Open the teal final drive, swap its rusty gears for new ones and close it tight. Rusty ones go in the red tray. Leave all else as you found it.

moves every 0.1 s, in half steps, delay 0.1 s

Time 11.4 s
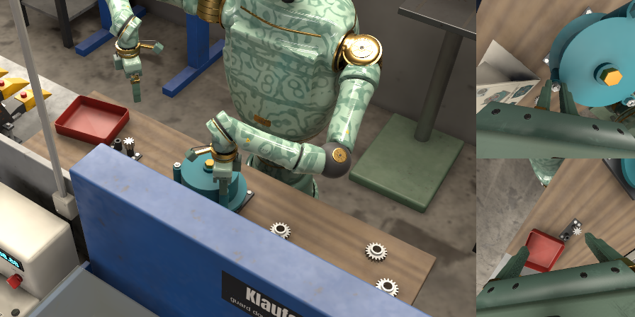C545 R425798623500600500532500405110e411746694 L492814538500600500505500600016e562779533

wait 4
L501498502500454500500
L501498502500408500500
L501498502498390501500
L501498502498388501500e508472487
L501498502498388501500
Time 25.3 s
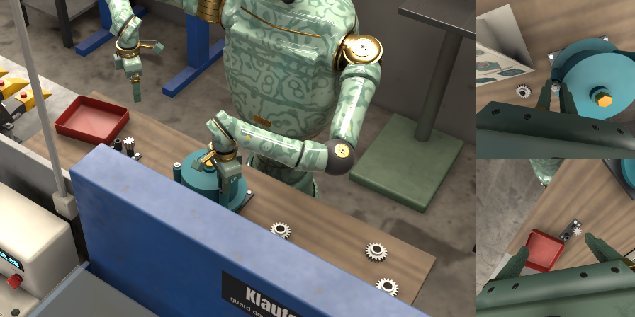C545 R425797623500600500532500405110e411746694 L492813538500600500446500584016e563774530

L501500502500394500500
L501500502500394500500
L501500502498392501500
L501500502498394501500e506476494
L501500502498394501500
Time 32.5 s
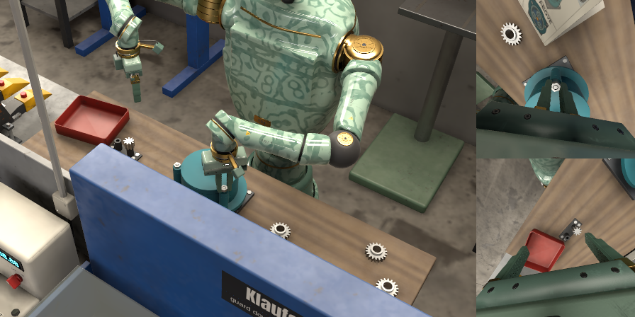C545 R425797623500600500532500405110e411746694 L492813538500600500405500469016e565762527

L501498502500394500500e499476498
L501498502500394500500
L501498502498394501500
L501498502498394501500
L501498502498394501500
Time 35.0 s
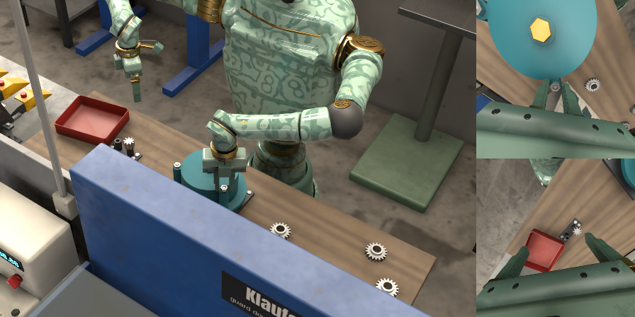C545 R425797623500600500532500405110e411746694 L492812538500600500600500493026e563740527

L502500499502606499500
L500498500500606500500
L498498501500606500500
L501500502502606499500
L501500502502606499500
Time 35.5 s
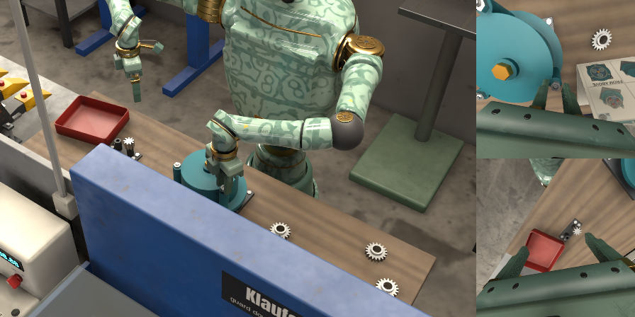C545 R425797623500600500532500405110e411746694 L492812538500600500547500412026e564748526

L500500500500606500500
L500500500500606500500
L501500502502606499500e501534502
L501500502502606499500
L500500500500606500500
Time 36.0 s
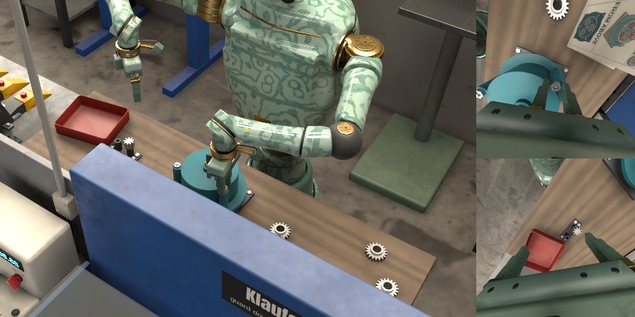C545 R425797623500600500532500405110e411746694 L492812538500600500451500413026e565757526

L500498500500606500500
L501500502500606500500
L500500500500606500500
L500500500499606498500e496532508
L500500500501606497500
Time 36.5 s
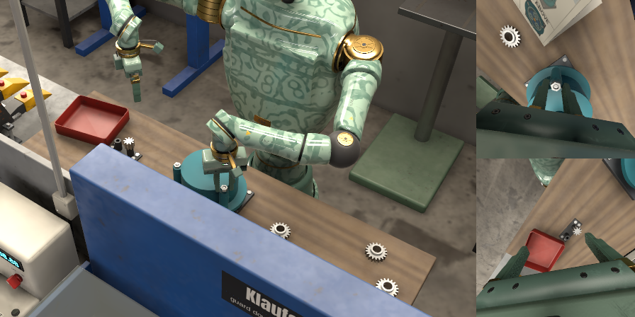C545 R425797623500600500532500405110e411746694 L492812538500600500400500495026e565764527

L501500502502606499500
L500500500500606500500
L500500500500606500500
L501500502502604499500e494532513
L501498502502598499500
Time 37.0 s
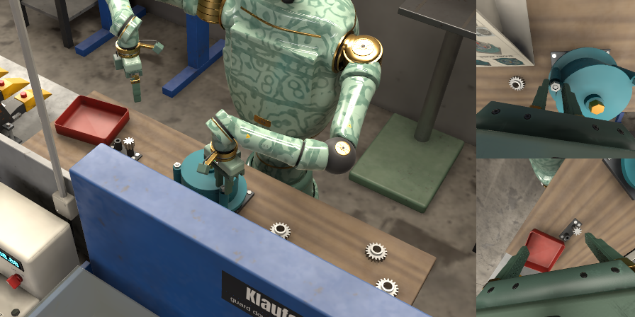C545 R425797623500600500532500405110e411746694 L492812538500600500443500582026e563772530

L500500500500562500500
L500500500
hold
L501498502500500500474
hold
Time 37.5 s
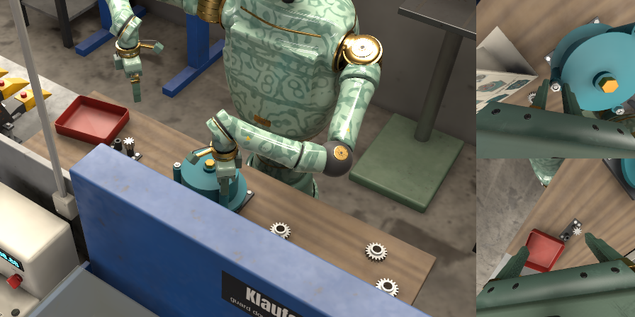C545 R425797623500600500532500405110e411746694 L492812538500600500486500599026e563776532

hold
hold
L501500502500492500500
L501500502500454500500
L501500502500414500500
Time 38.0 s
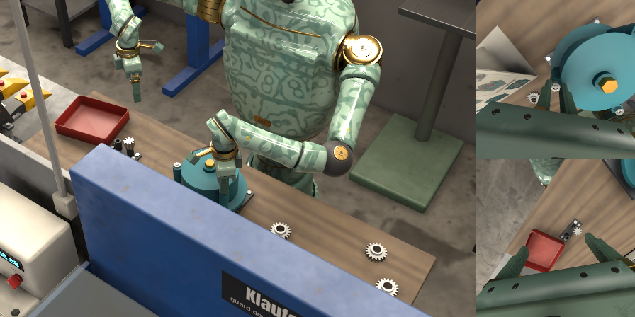C545 R425797623500600500532500405110e411746694 L492812538500600500484500599016e563776531

L501500502498396501500e505474489
L501500502498394501500
L501500502498394501500
L501500502498394501500e502470492
L501500502498394501500
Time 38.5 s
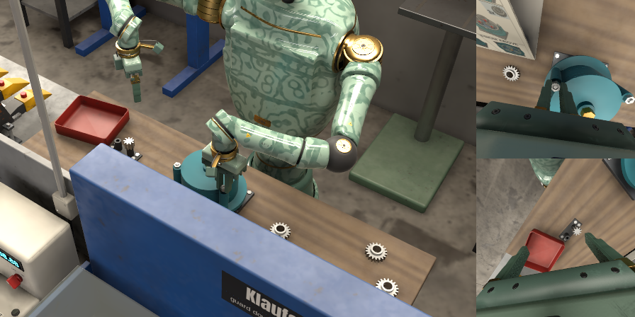C545 R425797623500600500532500405110e411746694 L492812538500600500412500547016e564768529

L501500502500394500500
L501500502500394500500e501476494
L501500502498394501500
L501500502498394501500
L501500502498392501500
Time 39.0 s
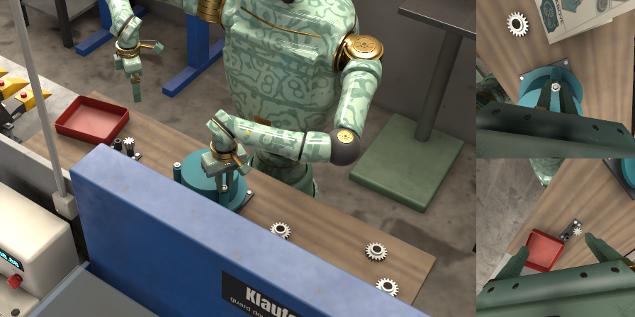C545 R425797623500600500532500405110e411746694 L492812538500600500413500451016e565761527

L501498502498392501500
L501498502500394500500
L501498502500394500500e497478499
L501498502498394501500
L501498502498394501500
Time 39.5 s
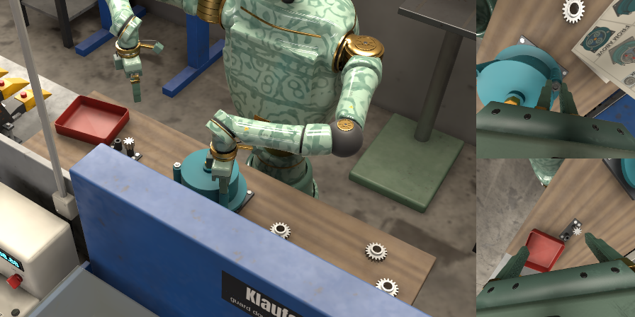C545 R425797623500600500532500405110e411746694 L493812538500600500496500400016e564753526

L501498502498394501500
L501498502498394501500
L501498502497394499500
L501498502497394499500
L501498502498400501500
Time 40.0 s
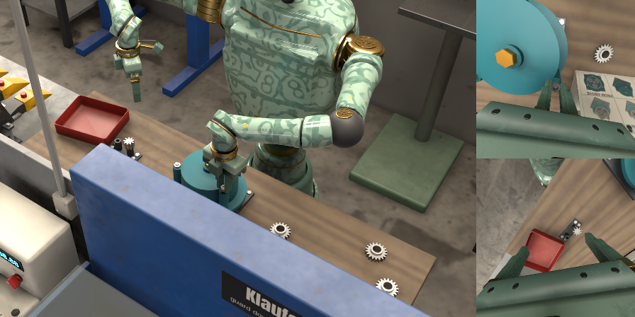C545 R425797623500600500532500405110e411746694 L492812538500600500582500443016e564744526

L500494500500438500500
L500492500
L502494499500498500500
hold
hold
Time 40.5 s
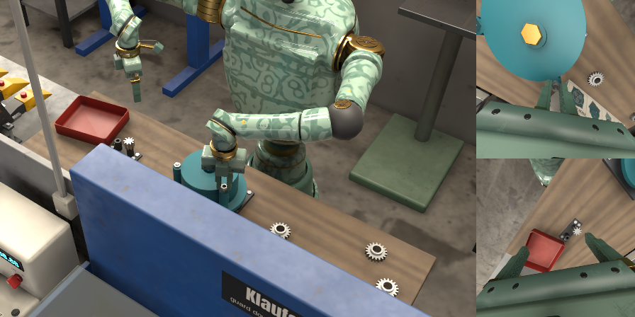C545 R425797623500600500532500405110e411746694 L492811538500600500599500487016e563740527

hold
L502478503500504500500
L507460503500508500500
L515466504500524500500
L523484506500540500500
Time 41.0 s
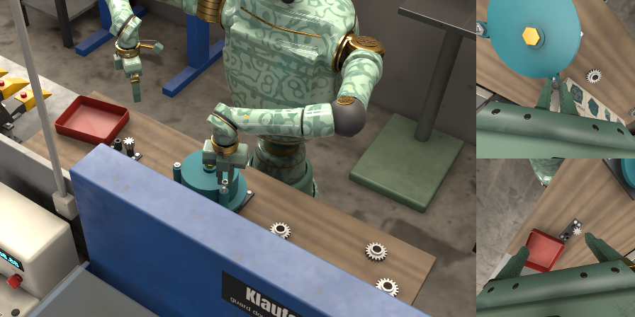C545 R425797623500600500532500405110e411746694 L493806538500600500598500482016e564737527

L534502508502560499500
L544516509502576499500
L551522512500588500500e546546486
L555528514502594499500
L554538512501592497500
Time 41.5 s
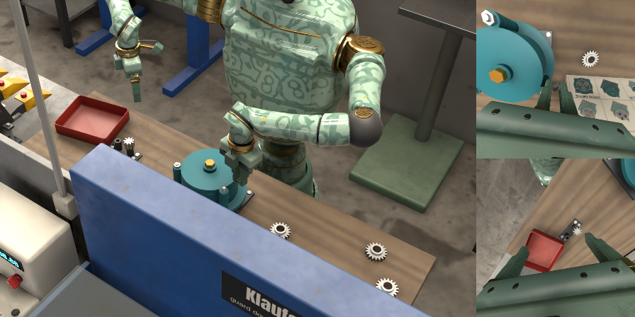C545 R425797623500600500532500405110e411746694 L504809541499600500565500424016e574743524

L552548513502592499500
L555562514502596499500
L559574514502600499500
L559578514500602500500
L557576513500600500500
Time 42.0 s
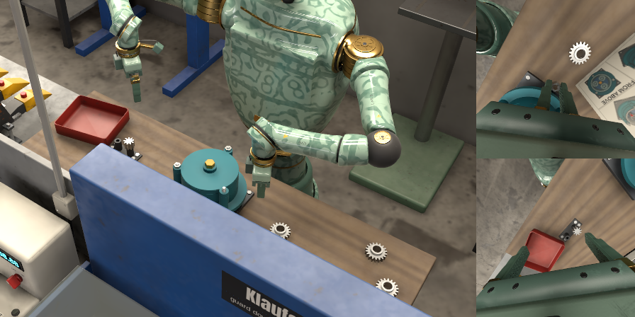C545 R425797623500600500532500405110e411746694 L520825544500600500479500402016e588759524

L548564511499584498500
L535552510502562499500
L522548507502540499500
L511550502500522500500
L504546499
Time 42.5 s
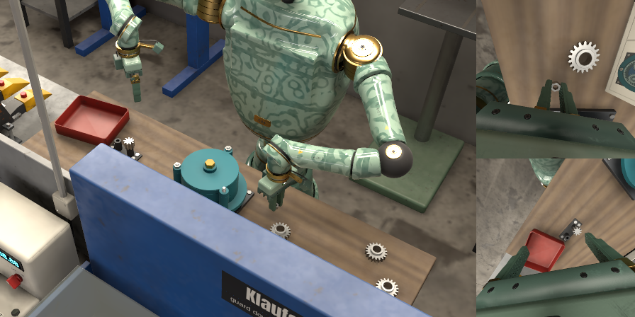C545 R425797623500600500532500405110e411746694 L530842547500600500427500432016e598771527

L502536499498502501513
L500520500
hold
hold
hold
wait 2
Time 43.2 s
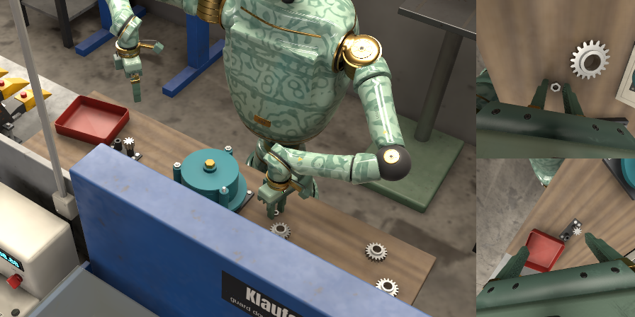C545 R425797623500600500532500405110e411746694 L530848546500600500425500433029e599776529

L499474503500502500500
L496446505502508499500
L488432510502530499500
L479428519500554500500
L468428528500576500500
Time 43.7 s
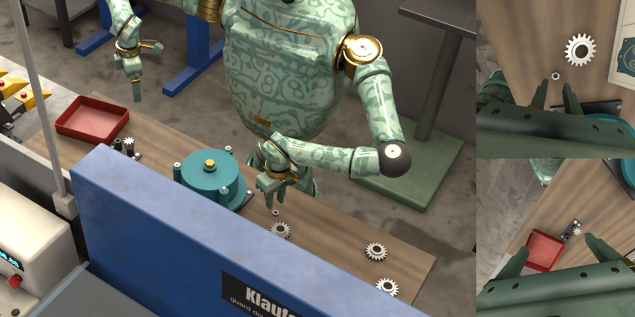C545 R425797623500600500532500405110e411746694 L528837548500600500416500446029e598771527

L461428535502592499497
L458426538501598497500
L458426535502600499500
L460434534502596499500
L463446531502588499500
